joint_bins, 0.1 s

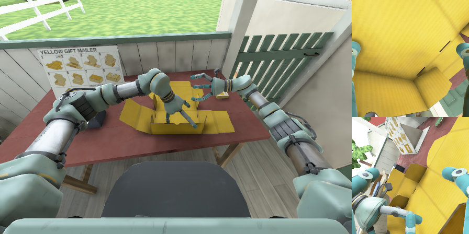R joints 60 33 -50 63 -69 74 -97, 638 -97 134, 17 97 -19, -3 -19 -98, 105, tips 0 -60 147, 53 31 147, -52 30 147. L joints 77 22 -79 97 -118 84 27, 491 -38 54, 1 -46 -89, 93 -33 18, 142, tips 0 82 146, 75 -43 145, -72 -41 146. Torso joints 259. Base. Head 0 49. Camera 97 2 513, 66 0 -75, 0 -100 0

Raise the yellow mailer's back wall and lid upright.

127 127 128 125 128 129 124 187 128 128 128 128 128 128 128 128 128 128 128 128 128 128 128 128 254 128 128 128 127 128 129 128 128 128 128 128 128 128 128 128
